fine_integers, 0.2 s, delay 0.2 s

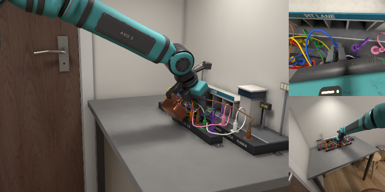R 797 95 51, 55 19 -81, 33 -94 0, 10. Camera 292 -757 342, 31 92 -25, 95 -32 1
79675,9494,5050,-28581,-4821,-9216,1003

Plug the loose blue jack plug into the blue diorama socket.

79690,9544,5116,-28631,-4828,-9084,2501
